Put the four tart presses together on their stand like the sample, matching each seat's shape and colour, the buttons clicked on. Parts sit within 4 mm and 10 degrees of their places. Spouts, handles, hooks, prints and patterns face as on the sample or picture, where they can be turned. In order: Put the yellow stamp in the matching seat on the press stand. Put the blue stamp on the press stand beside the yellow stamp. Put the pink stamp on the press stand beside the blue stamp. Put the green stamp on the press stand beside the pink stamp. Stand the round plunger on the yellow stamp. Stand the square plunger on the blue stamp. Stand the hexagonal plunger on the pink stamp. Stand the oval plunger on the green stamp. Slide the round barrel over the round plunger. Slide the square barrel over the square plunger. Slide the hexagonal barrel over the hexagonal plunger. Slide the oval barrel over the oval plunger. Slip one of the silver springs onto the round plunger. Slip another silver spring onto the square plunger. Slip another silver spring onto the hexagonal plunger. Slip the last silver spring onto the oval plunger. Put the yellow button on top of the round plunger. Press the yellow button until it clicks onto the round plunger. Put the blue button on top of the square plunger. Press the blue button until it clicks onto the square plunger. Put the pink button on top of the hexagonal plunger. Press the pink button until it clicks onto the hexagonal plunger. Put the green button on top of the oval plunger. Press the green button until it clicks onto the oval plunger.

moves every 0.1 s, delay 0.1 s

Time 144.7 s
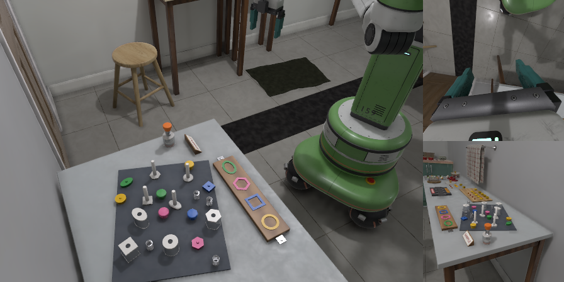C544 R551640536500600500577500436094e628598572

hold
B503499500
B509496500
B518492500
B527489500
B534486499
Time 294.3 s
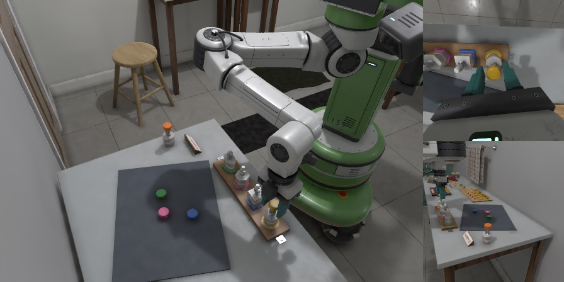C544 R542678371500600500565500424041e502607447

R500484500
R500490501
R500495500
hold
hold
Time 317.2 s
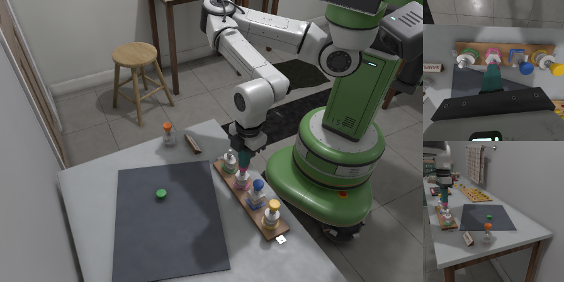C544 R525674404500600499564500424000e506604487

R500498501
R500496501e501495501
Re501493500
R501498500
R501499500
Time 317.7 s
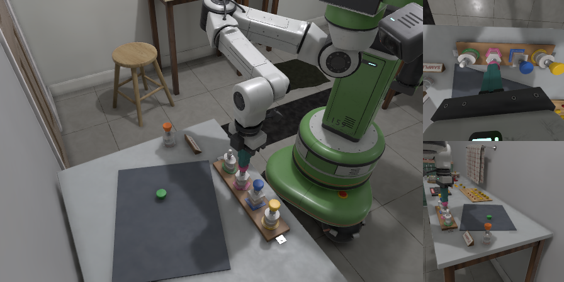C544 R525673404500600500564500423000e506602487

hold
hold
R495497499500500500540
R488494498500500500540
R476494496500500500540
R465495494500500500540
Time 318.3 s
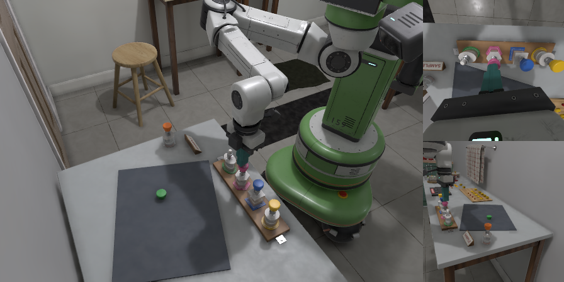C544 R521672404500600500564500423000e506601488

R457497492500500500540
R453498491500500501540
R450499491500500501532
R450500491e496503487
R450502491e496503486
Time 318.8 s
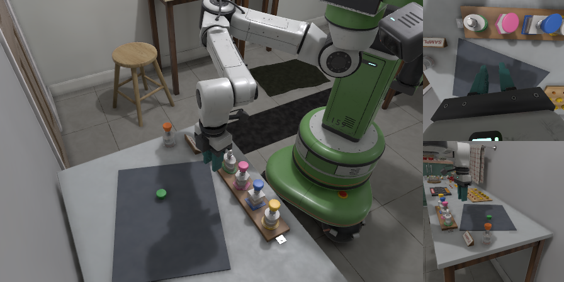C544 R500670400500600500564500423031e505603485

R451504491e495507483
R452510491e495509482
R454516492
R462524493
R472529494
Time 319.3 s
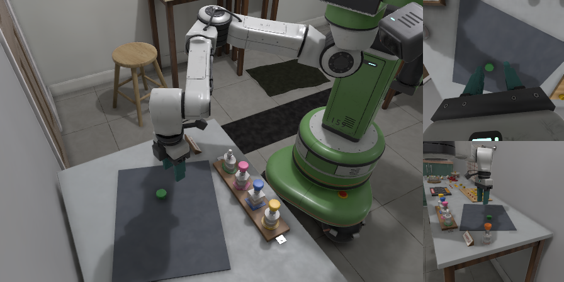C544 R472676395500600500564500423045e502610474

R483529496
R492526498
R498519499
R500512500
R500505500
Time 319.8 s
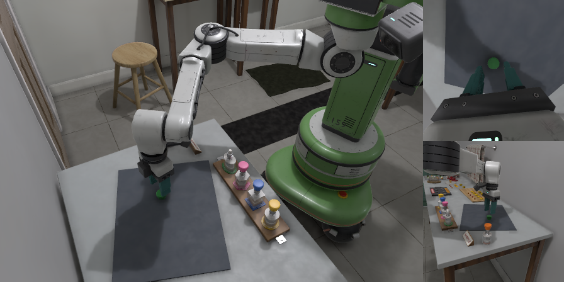C544 R465688394500600500564500423045e501617471

R500502500
hold
hold
R500504500e500499499
R501508501
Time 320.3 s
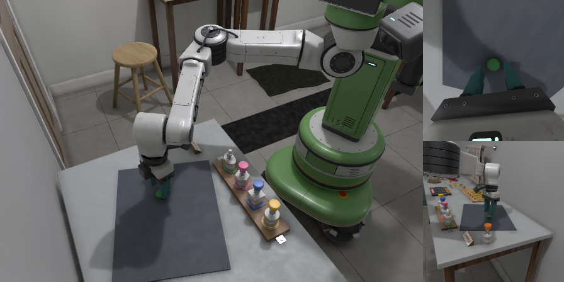C544 R465690394500600500564500423045e501618471

R501512501
R500514500
R500512500
R500508500500500500476
R500504500
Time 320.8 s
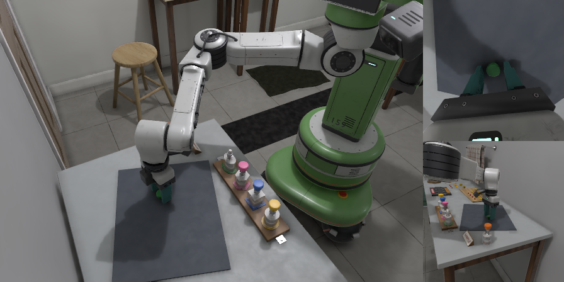C544 R465697394500600500564500423045e501621471

R500502500
hold
hold
hold
hold
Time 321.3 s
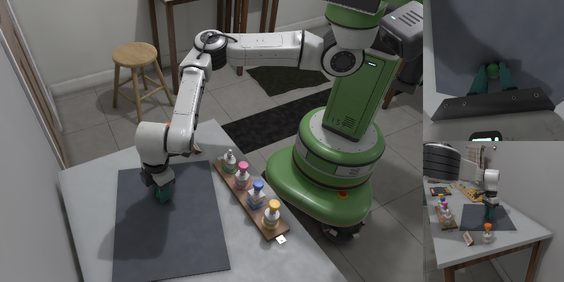C544 R465697394500600500564500423028e501622470

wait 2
R500492500500500500490
R501484500
R503471502e499481505
R506460503e501475508
R513453507e503470514
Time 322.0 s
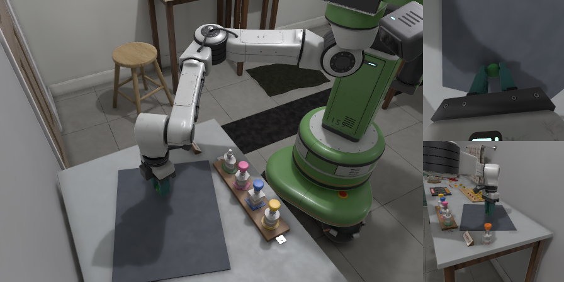C544 R466686395499600500564500423028e501615473

R522455511
R531462517
R539471521
R544481525e511483533
R547490526e512487532
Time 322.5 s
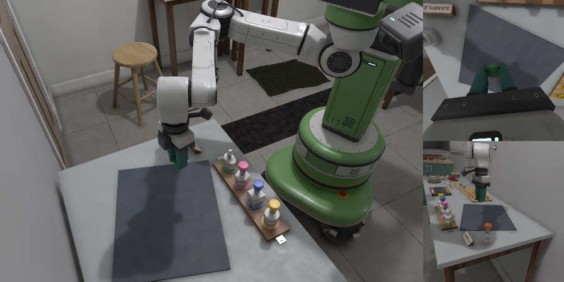C544 R484668404499600500564501423028e506602487

R549497526e513491532
R549500525e513495530
R547502525e513496528
R544504523
R536507519
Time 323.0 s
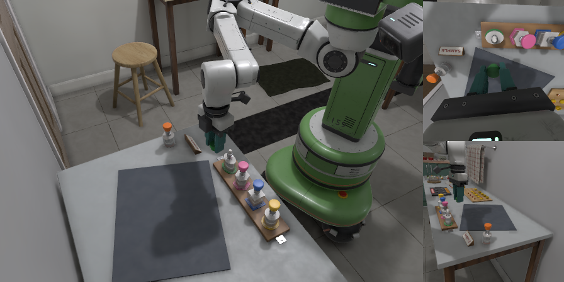C544 R506667416499600500564501423028e512599500

R527510514
R515511507
R505509502
R500506500
hold
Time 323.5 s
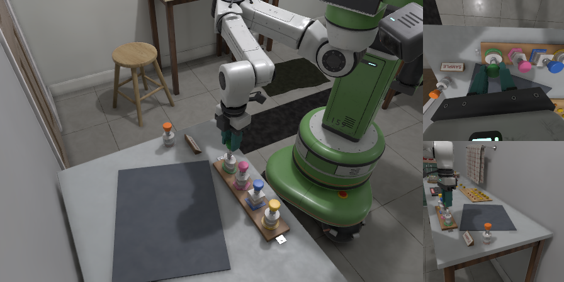C544 R516672421500600500564500423028e514602506

hold
R500500500
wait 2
R501503500
R501506500
R500508500
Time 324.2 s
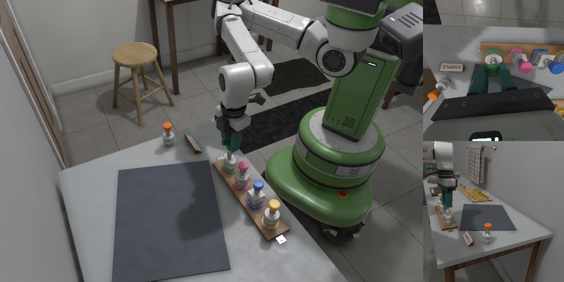C544 R516673421500600500564500423028e514603506

R500508501
R500508500
R500508500
R500506500
R500504500
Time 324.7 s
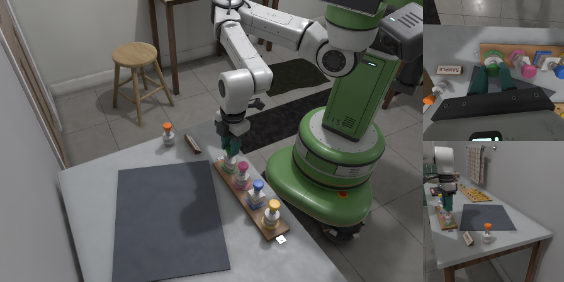C544 R516677421500600500564500423028e513606506

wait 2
R501502500500500500513
R501500500
R500499501
R500499501
R500499500
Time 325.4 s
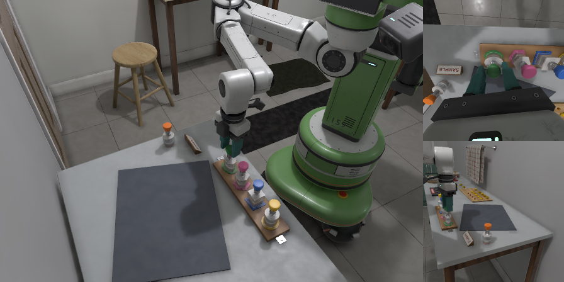C544 R516677421500600500564500423041e514606506

hold
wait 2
R500494500e501492500
R500489500500500500460
R500487500
R500490500
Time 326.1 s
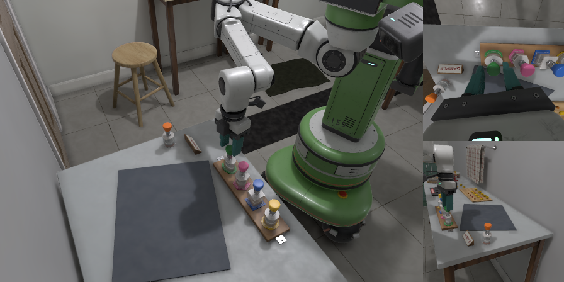C544 R516674421500600500564500423041e514603506

R500494500
hold
hold
hold
hold
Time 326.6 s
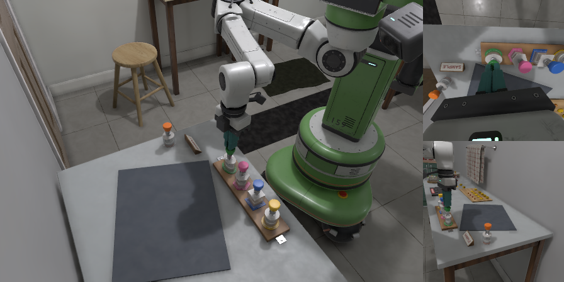C544 R516672421500600500564500423000e514602506

hold
R500503500
R500506500
R501508500
R501509500
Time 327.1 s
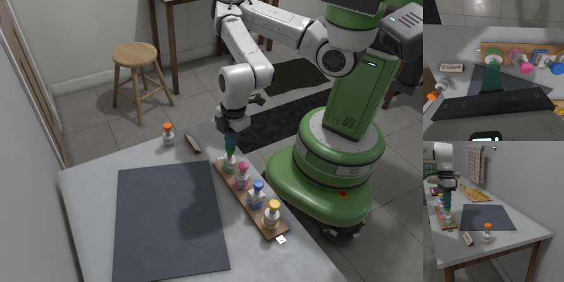C544 R516674421500600500564500423000e514603506

R501511500
R501515500
R501517500
R500517500
R501518500
hold
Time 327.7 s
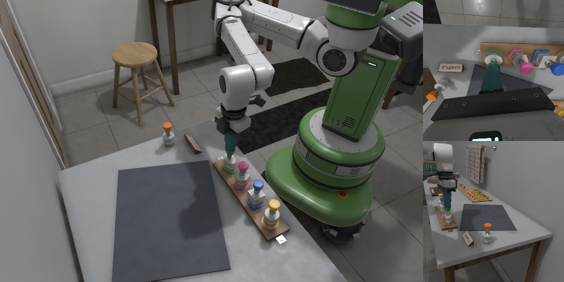C544 R516674420499600500564501424000e514604506

hold
R501507500
R501498500
R501496500
R500496500
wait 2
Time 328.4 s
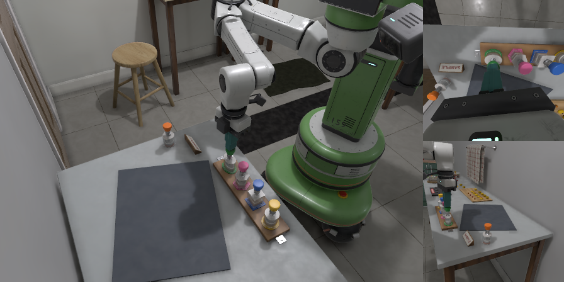C544 R516673420500600500564500423000e514603506

R500493500
R500485500500500500540
R501472498500500500540e504478498
R504463494500500500540e504471494
R509461484500500500540
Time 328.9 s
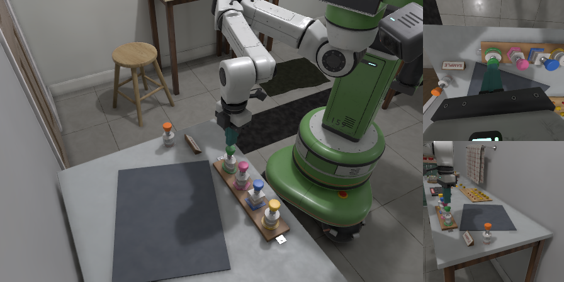C544 R516667420500600500564500423000e515598506

R513466476500500499540
R515477474500500499540
R513488476500500500540
R510495482500500500537
R506498489
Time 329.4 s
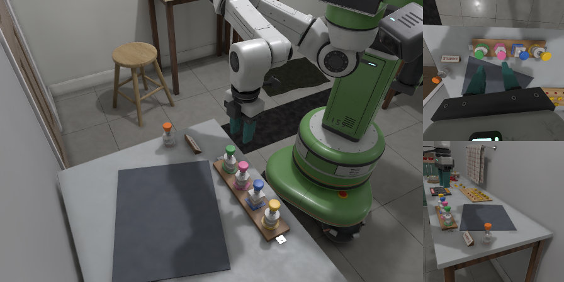C544 R523652408500600500564500423046e512587492

R503500495
R501501498
hold
hold
hold
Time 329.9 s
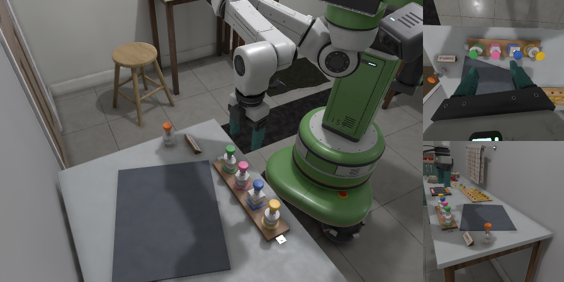C544 R524651406500600500564500423070e511587491

hold
hold
hold
hold
hold
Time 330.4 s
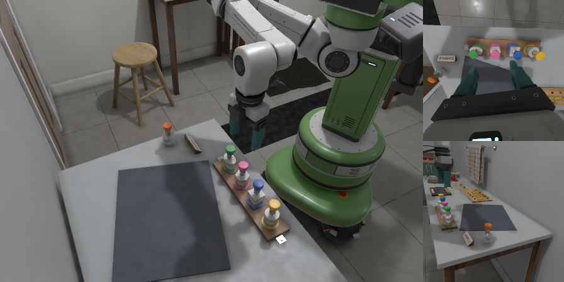C544 R524652406500600500564500423070e511587491

hold
hold
hold
hold
hold
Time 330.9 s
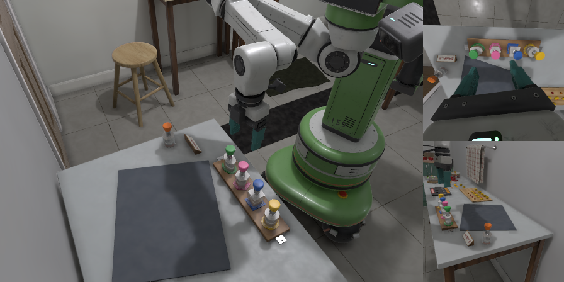C544 R524652406500600500564500423070e511587491

done
